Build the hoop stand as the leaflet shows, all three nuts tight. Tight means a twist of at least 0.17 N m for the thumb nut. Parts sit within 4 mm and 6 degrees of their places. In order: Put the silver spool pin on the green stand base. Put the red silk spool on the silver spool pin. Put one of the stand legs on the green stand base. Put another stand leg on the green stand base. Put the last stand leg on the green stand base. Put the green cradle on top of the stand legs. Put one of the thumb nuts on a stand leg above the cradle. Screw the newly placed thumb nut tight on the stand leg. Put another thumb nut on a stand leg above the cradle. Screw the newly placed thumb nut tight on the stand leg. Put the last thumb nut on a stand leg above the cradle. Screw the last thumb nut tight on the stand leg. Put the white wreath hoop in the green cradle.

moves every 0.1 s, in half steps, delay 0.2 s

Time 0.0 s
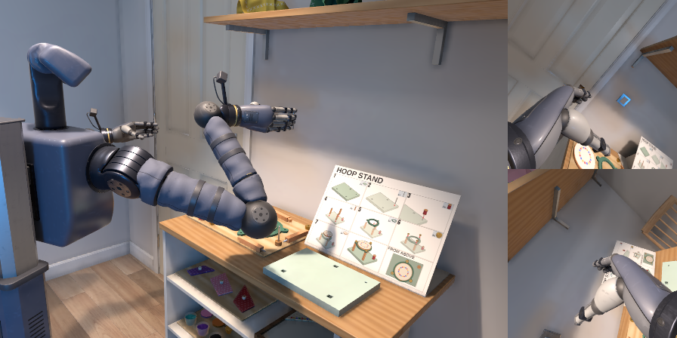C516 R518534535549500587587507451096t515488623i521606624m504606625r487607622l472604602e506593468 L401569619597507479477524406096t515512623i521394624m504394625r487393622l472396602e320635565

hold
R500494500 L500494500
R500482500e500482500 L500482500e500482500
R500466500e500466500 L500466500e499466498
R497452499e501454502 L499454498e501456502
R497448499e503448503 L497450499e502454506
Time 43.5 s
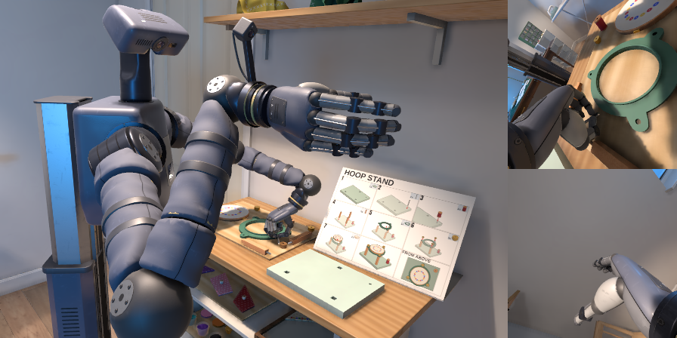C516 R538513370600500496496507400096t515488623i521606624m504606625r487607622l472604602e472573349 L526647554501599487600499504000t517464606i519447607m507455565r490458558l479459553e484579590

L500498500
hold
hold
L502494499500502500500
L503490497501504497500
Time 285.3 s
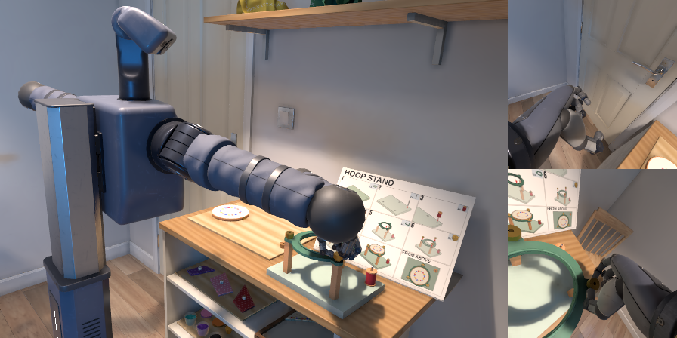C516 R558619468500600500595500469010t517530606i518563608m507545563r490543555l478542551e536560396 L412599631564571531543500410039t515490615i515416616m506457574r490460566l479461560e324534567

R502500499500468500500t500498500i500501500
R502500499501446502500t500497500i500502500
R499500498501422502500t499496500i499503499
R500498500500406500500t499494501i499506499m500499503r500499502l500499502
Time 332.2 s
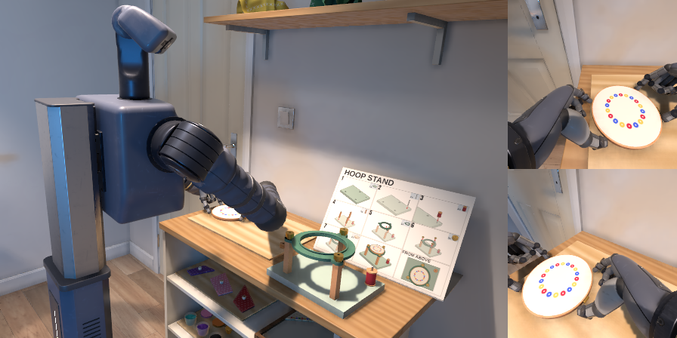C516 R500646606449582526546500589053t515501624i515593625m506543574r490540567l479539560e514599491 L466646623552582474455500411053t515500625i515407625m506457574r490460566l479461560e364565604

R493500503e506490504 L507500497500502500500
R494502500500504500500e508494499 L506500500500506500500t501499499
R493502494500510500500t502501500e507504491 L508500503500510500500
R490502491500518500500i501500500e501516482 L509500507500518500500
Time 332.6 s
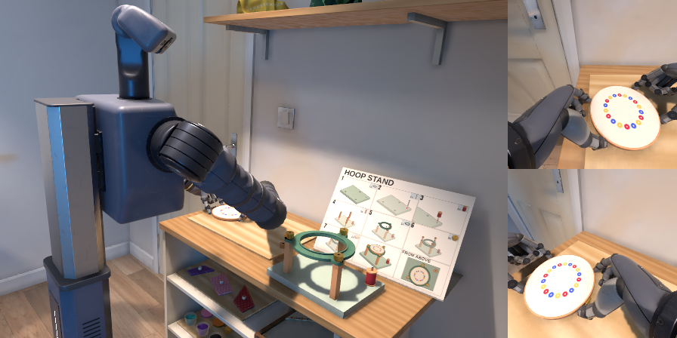C516 R499646606449582526546500589054t513500624i514593625m506543574r490540567l479539560e515598492 L468647622551582474454500411054t514501625i515406625m506457574r490460566l479461560e365565604

R486502488500524500500e491526478 L513500510500524500500
R483500485500528500500t503501500e481534475 L516500513500530500500t502499501i501502501
R482500484500532500500e473538477 L517500515500532500500
R481502486503534501500i501499500 L518498516500534500500t501498501i501503501
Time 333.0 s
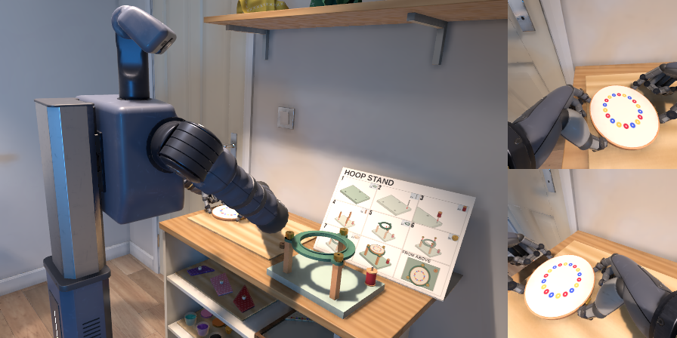C516 R498647605453582531556500583054t514500624i515594625m506543574r490540567l479539560e515600489 L469647624547582468444500417054t514500624i514405625m506457574r490460566l479461560e368563606

R479500487503534501500t504500501 L518498516500534500500t502496501
R478500488500534500500 L520498516500534500500t501497501e559486512
R478500490500536500500i501499501e465520499 L520500511500534500500t501493501i500506501m500500499r500500499l500500499e552500506
R478500490500536500500i501498501e474508506 L519500509500534500500t501491501i500508501m500500497r500500497l500500498e552508504
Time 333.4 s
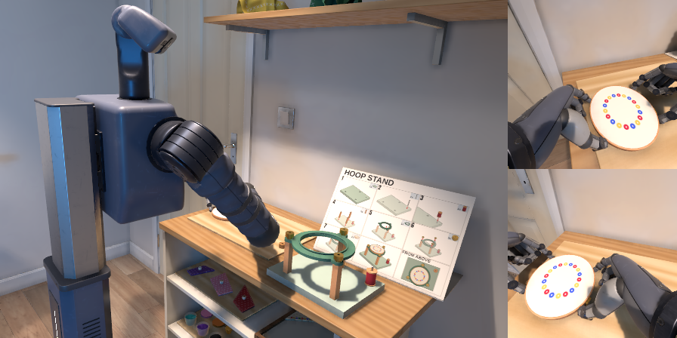C516 R495647601462582542574500567054t514500624i515594625m506543574r490540567l479539560e509609484 L472647627538582457425500433055t514501624i515406625m506457574r490460566l479461560e382553611

R476500490500534500500t503502501e479504511 L521498509500534500500l500500497e549514503
R477500492500534500500t501504501i500495501r500500499l500500499e479500517 L522502506500534500500m500500497r500500497e548522500
R478498494500534500500t500508501i500491501m500500498r500501498l500501498e477496523 L521502504500534500500r500499498l500499498e550528496
R477500497500534500500m500500497r500500497e475492528 L520502502498534501500m500499498e552532494
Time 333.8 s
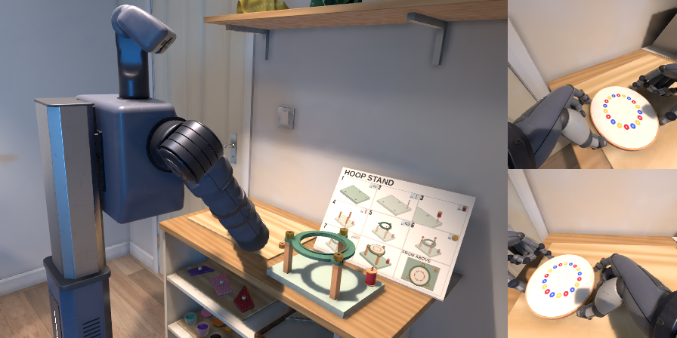C516 R491647599474582550589501545055t515499625i515595625m506543574r490540567l479539560e503612485 L475646630526582449411500455050t513498625i514408626m506457572r490460564l479461558e393554612

R475500497500534500500r500500497l500501498e476490532 L522502501498532501500e554538490
R478500499500530500500m500500498r500500498e477486533 L522502500498530501500r500500499e552538489
R480500500502526499500l500500498e480484530 L519502499500526500500m500500499l501500499e548536486
R486500502500520500500t502505500m500500499r500501499e483486527 L514502496500520500500
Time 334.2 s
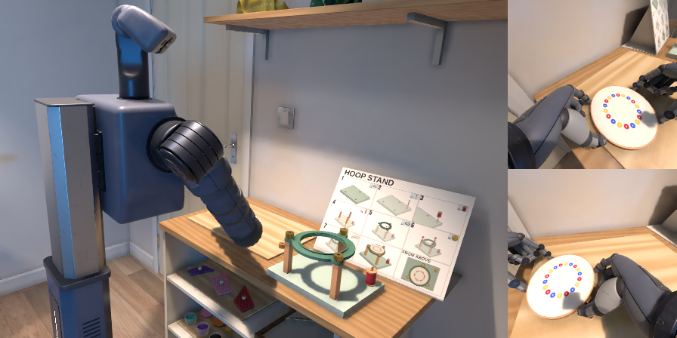C516 R487646598487582555598501521052t514501625i514592626m506544571r490540564l479540558e498610490 L479646631512582444402500478049t514497625i514409626m506456569r490459562l478460556e404561611

R490500502500514500500m500500499e487490521 L509502496500514500500m500500498r500499499
Rt502504500m500500498r499501498e493492514 L505502496498508501500r499499498l500499499
R497500503t502505500i501494500l500500499 Lm500500498
Rm500500498r500500498 Ll500499498
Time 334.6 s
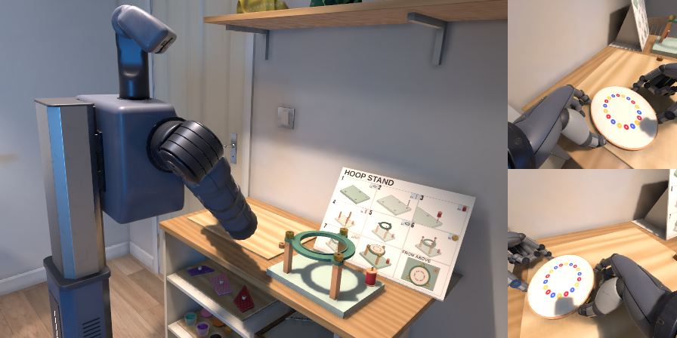C516 R485646597496582557600501506049t513503625i514590626m506544570r490541562l479540556e495608495 L482646631504582443400500493048t513496625i514410626m506456568r490459561l479460555e413567609

Rt502501500i501499500m500501498r500501498l500501498 Lm500500498r500500499
R498500501t502497500i501503500m500500499r500500499l501500499 Lt502496500
R499500498t502496500i501504500m500500501r500500501l501500501 L499502498t502499500i501501500m500500501r500500501l501501501
R501500493t501494500i500506500m500499505r500499504l501499504e512496502 L500502500t502503500i501497500m500500506r500500502l501501504
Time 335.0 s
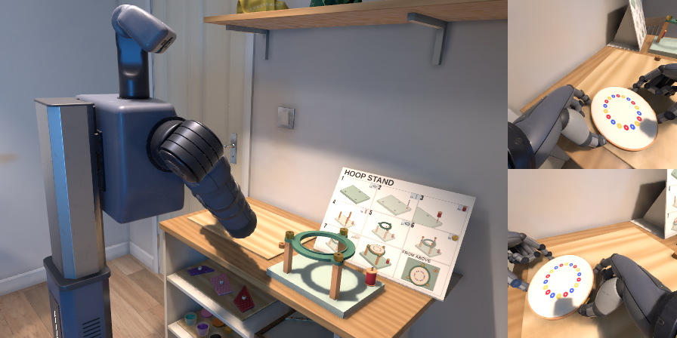C516 R484646597496582557600501506049t513503624i515589626m506544567r490542560l478540554e495607496 L482646631503582443400500495048t513496625i514410626m506456566r490458559l478459553e414567608

R502494488t501495500i500506500m500500506r500499505l500499504e520492500 L501500502t502507499i501493499m500501508r500501507l500500504
R502488484t500496500i500505500m500500505r500499505l500499504e523492497 L500500504t501507499m500500506l500500503
R502484484r500500502l500500502e523492497 L498496512m500500504
R504478488500498500500r500500501e528488499 L497490514t500502500l500500501
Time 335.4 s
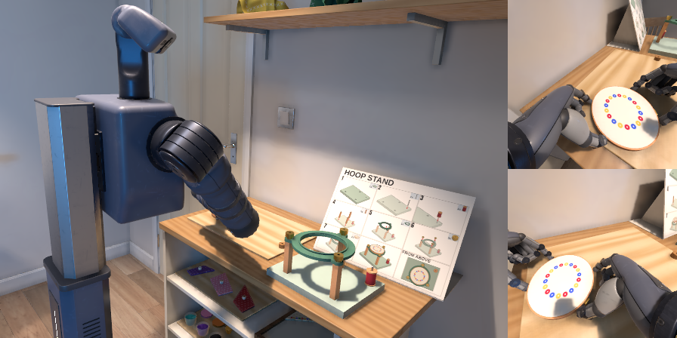C516 R484646596497582557600500506057t515497624i515596626m506543571r490541563l479539557e497606496 L482646631503582443400499495051t515498625i515408626m506456571r490459562l479460556e415568608

R508480494500488500500e540480498 L500482515501500497500m500500501l500500501
R514484503500478500500e546480491 L499478513500498496500
R525490509500466500500e552480480 L494480507501492491500l500501501
R530494515500456500500e559478475 L489484500502486484500
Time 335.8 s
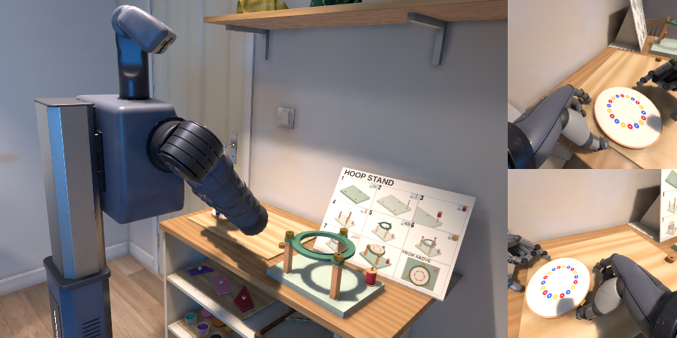C516 R485642594494582557600500509061t514495624i515598626m506544574r490540566l479539559e504603495 L482644634503582443400500495057t515503624i515404625m506456575r490459566l478460558e416568608

R532498519500452500500 L485488495503476477500
R532500519500450500500 L482494493504468472500
R533498521500448500500 L478498490505464470500l501500501
R533498521500448500500 L478500488504460474500
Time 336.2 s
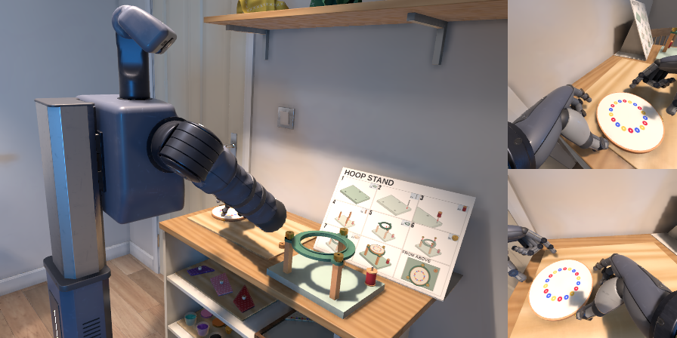C516 R490641597478582553592500539061t515495624i515598626m506544574r490540566l479539559e516599490 L481641635519581445402512484057t515503624i515404625m506456575r490459566l478461559e403564611

R532500519501452502500 L479500485505454481500
R529500518501460502500 L479498485504452490500
R521498513500472500500 L479498485502456499500
R512498508502482499500 L483500485500460506500
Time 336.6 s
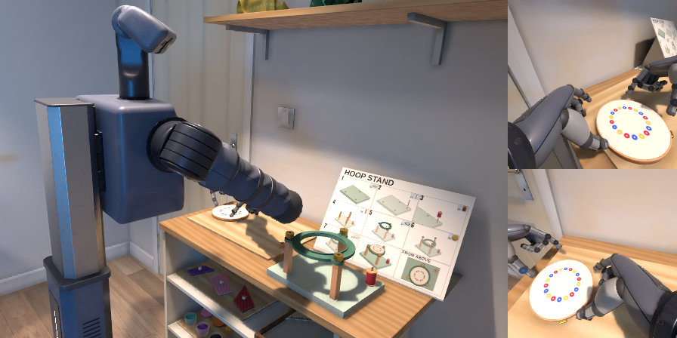C516 R497641601459582540571501570061t515495624i515598626m506544574r490540566l479539559e525590488 L477640633549577459415530456057t515503624i515404625m506456575r490459566l479461560e380566609

R506500504502490499500 L482500484496466517500
R504500500500496500500 L480498484494470526500
L484494487492478532500e486488497
L485498489489488535500e504472509
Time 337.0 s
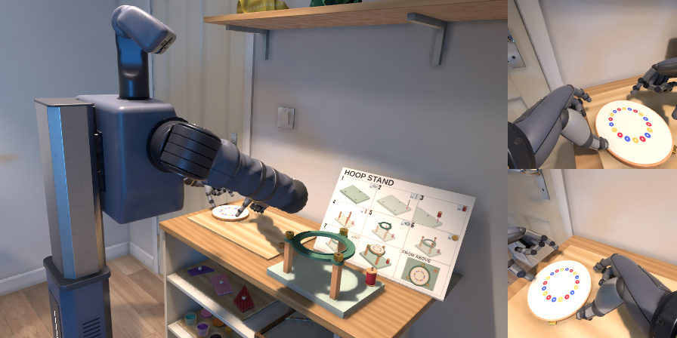C516 R499641603454582534559500581061t515495624i515598626m506544574r490540566l479539559e528585490 L473640630555580475431526432057t515503624i515404625m506456575r490459566l479461560e365569604

L490498491491496530500
L493498494492500523500
L496500495495502513500
hold
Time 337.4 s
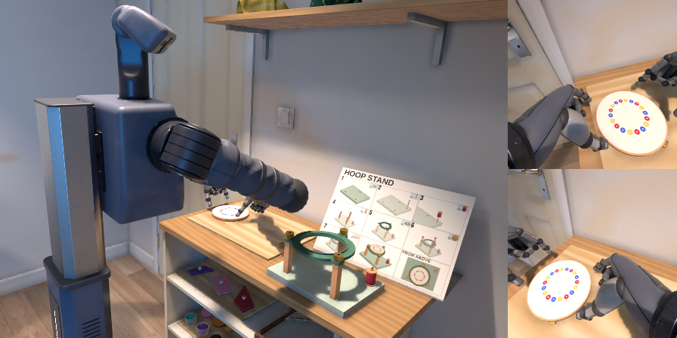C516 R500641603453582534559500581061t515495624i515598626m506544574r490540566l479539559e528585490 L469640627535590474435504424057t515503624i515404625m506456575r490459566l479461560e365564605

hold
hold
hold
R498508496500502500500 L498510501500502500500t500499500i500502500
R497518493500504500500 L498520501500504500500t500493501i500508501m500500499r500500499l500500499
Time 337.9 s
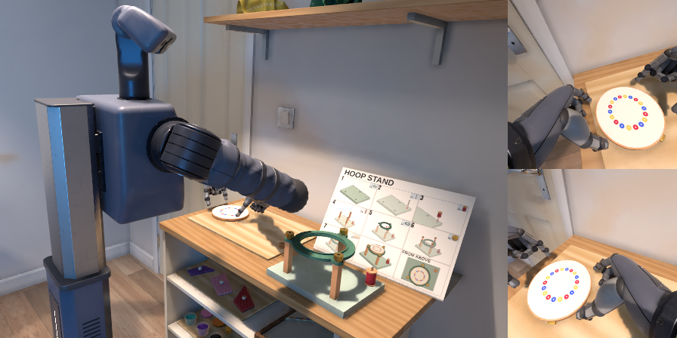C516 R500641603454582534559500581061t515495624i515598626m506544574r490540566l479539559e528585490 L468640627532591472435500424057t515503624i515404625m506456575r490459566l479461560e366563605

R494522496500504500500 L502524499500504500500t500497500i500502500m500500499r500501500l500501500
R492522501 L507524495t500493501i500507501r500500499l500500499
R491518504 L506518493t500501500i500497500m500500501r500500501l500500501
R493512505 L506510493m500500501
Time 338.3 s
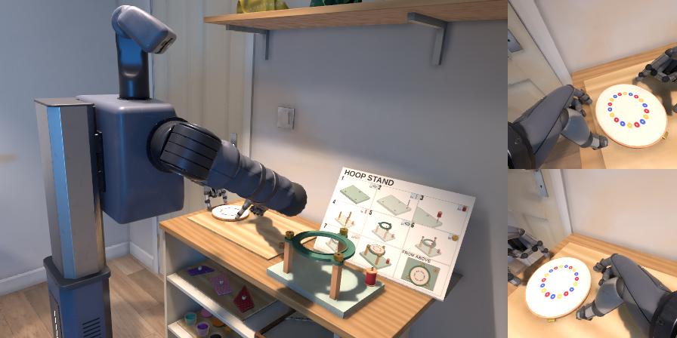C516 R499644602454582535561500580061t515495624i515598626m506544574r490540566l479539559e526588490 L468644627531591471433500426051t515498625i515409626m506456574r490460566l479461559e368565605

R493506505 L507504495i500496499
R493502505 L507502495
R494500507 L506500493
R492500506t501501500 L508500492t500498500i500503501m500500499r500500499l501500499
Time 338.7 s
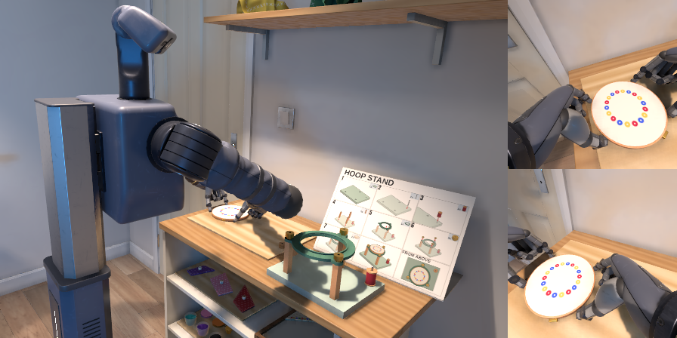C516 R497647603454582535561500580061t515495624i515598626m506544574r490540566l479539559e524589491 L470646626531591471433500426052t515499625i515407626m506456575r490460566l478461560e368567605

R492500506t502507501i501495501m500500499r500500499l500500499 L508500492t501493500i500509501m500500497r500500497l501500498
R492500506t503509502i501492502m500500497r500500497l500500497 L508500494t503491501i501510501l501500497
Rt504510502 L507500495t503491501i502510501m500500497r500500497
Rt504509502i501494501m500500497r500500497l501500497 Lt503493501i502507501m500500497r500500497l501500497
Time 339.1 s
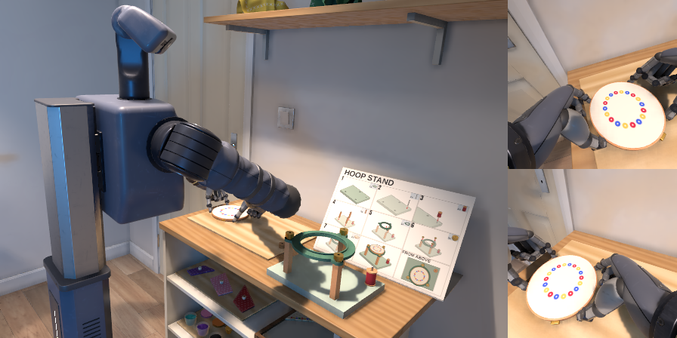C516 R496647604454582534561500579062t513494624i514599625m506544574r490540566l479539559e523589492 L471646625531591472433500426052t513499624i514407625m506456573r490460565l479461559e369567605

Rt504509502m500500497r500500497l501501498 Lt503495501i502505501m500500497r500500497
Rm500500497r500501498 Lt503497500i502503500m500500497r500500497l500500498
Rl500501499 Lt503498500i501502500r500499498l500499499
R494496502r500501499 L504498494t503496500i501504500r500499499
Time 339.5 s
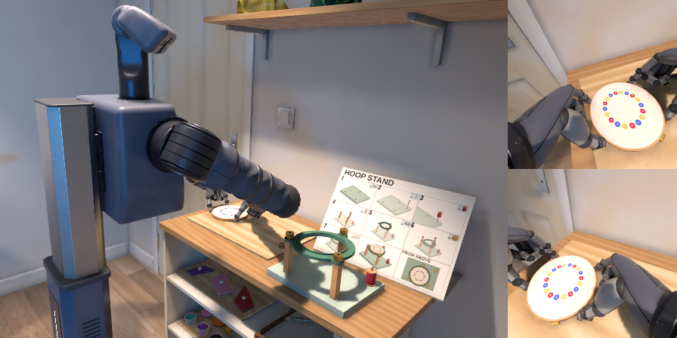C516 R496647604455582534561500579061t513495624i514597626m506544570r490540562l479540556e523589492 L471646625531591472433500426051t512499625i514409626m506456569r490460562l479461556e369567606

R494492502m500500499l500500499 L504494494t503497501i501503501r500499500
R496486500 L506486493t503498501i501502501m500500501r500500501l500500501
R498476496r500500499 L510476492t503499500i501501500m500500502r500500502
R502464490503502501500e518486490 L512466486500504500500t503500500m500500503l500501502
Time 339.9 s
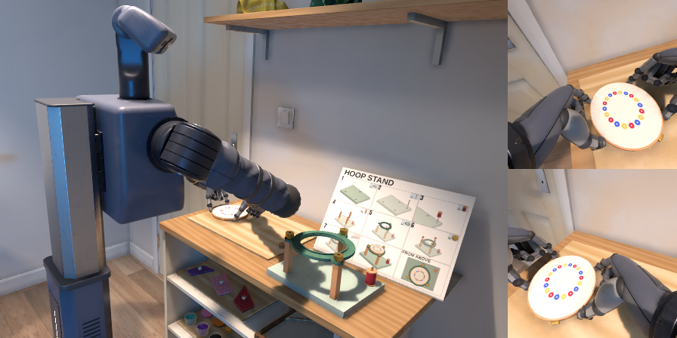C516 R496646604455582534561501579059t513496625i514597626m506544567r490541560l479540554e523589492 L471646625531591472433500426051t512498624i514408625m506456568r490459560l479460555e369567605

R504456483503504501500e523484484 L516456480500506500500t503496500i501504500m500500502
R507448475500506500500i501494501e527484478 L520448474499506498500t503497501i501503501m500500499
R509442470500508500500e530484474 L522444469499508498500t503498501i501502501m500500499
R511440465501508502500 L527440465500510500500i501501500
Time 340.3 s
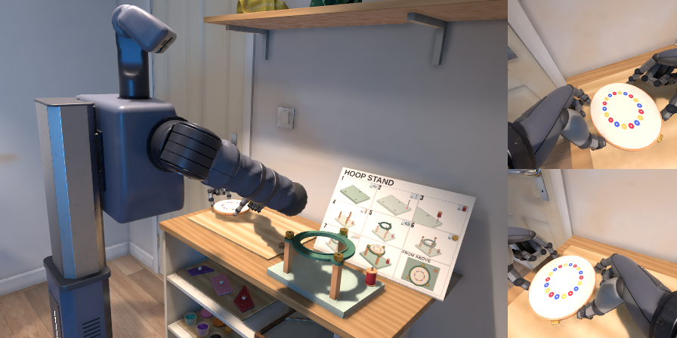C516 R498637600456582536563500578059t513497625i514597626m506544567r490541560l479540554e529586488 L474636621530591471431500428050t512498624i514409625m506456570r490459562l479461557e368564606

R512440462501508502500m500501499r499501499 L529440462500510500500t503500500i501500500m500500501
R517442458500508500500l500500499 L532444458500510500500t503497500i502502500
R519444453500508500500m500500499 L534446453497510499500t503498500
R521448448501510502500m500500499l500501499e532478456 L537448450497510499500t503499500i501501500
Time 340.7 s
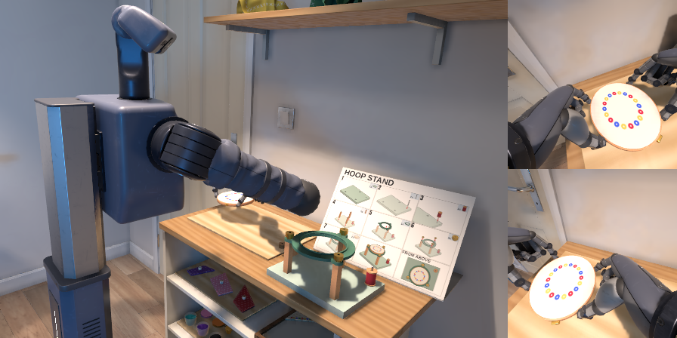C516 R501626593458582538568500574058t513497625i514596626m506544567r490542559l479540554e534583482 L478625615528591470427500432051t512498625i514408625m506456570r490459562l479461557e368562606

R522450443501510502500t504506501i501496501r500500499 L540452444500512500500t503500500r500500501
R525454440500510500500m500500499 L541456442500512500500i501500500m500500501e535494511
R526458439500510500500t504505501 L542458439499510498500t503500500l500500501e540492512
R528466436500508500500 L543466437499510498500m500500502r500500501e543502510
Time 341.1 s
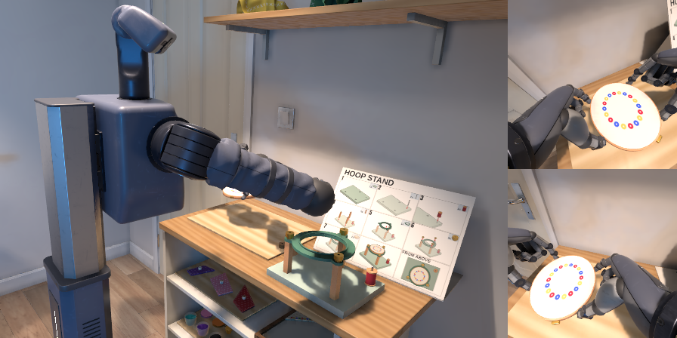C516 R507614579461582542574500567058t514498625i514596626m506544565r490542558l478541553e543578469 L487614603526591467421500439050t512498624i514408625m506456570r490459563l479461557e375561609

R530474433500508500500i501495501 L543476432498510501500t503500500e551510509
R532484430501508502500 L546484429498510501500i501500501e558510508
R535492429501508502500t503506501i501495501 L548490428500510500500r500500501l501500501
R536496426500506500500 L549496425500508500500
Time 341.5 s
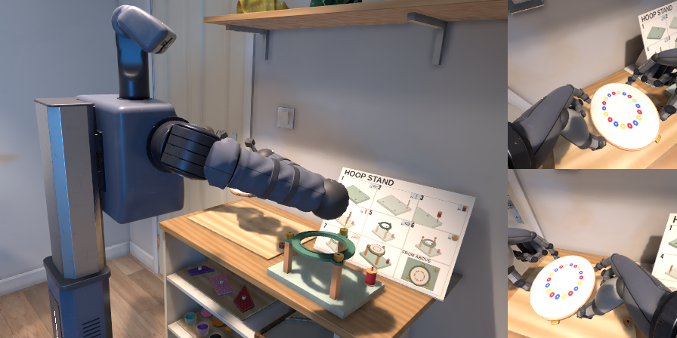C516 R513609567464582544578500563058t514498625i514596626m506544565r490542558l478541553e546576459 L495609592524591465418500443051t513498624i514408625m506456572r490459564l478461557e382561610

R536498426500506500500r500501499 L548498423499508498500t502500500m500500501
R534498427500506500500e502480417 L546500424499508498500
R534498427500506500500e497476416 L546500424500508500500
R536498426501508502500t502505500e491476412 L548500423500508500500
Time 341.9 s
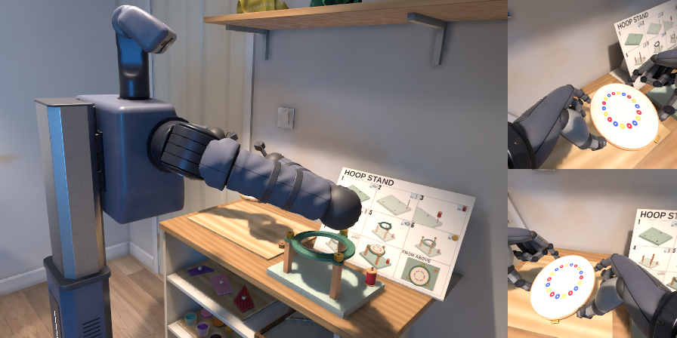C516 R522608550467582546581500558057t514498625i514596626m506544565r490542558l478541553e548574441 L505608576522591464414500448052t513499624i514407626m506456573r490459564l479461558e396565611

R535500424501508502500e485476413 L548500423500508500500
R535500424500506500500e481472415 L547500422500508500500
R534500427500506500500t502502501i502498501m500500501r500499501e478468416 L545500422499508498500
R534498427500506500500t502500501i502499501m500500502r500499502l501499501 L546500424499508498500
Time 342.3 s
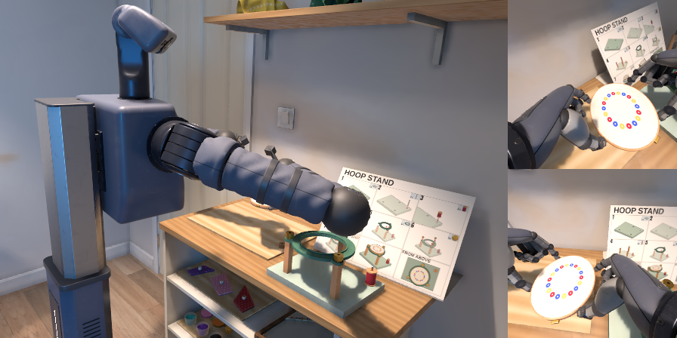C516 R530608534469582548585500553056t514499625i514596626m506544565r490543557l478541553e546568422 L515608561520591463412500453052t513499624i514407626m506456573r490459564l479461558e411568609

R534498427500506500500i502500500m500500503r500499503l501499502 L546500424500508500500e576504470
R536500426501506502500t501502500i501498500l501499502 L548500423500510500500e575502466
R536500426503506501500t502506501i501495501 L548500423499508498500e571504464
R536498426502508499500 L546500424500508500500
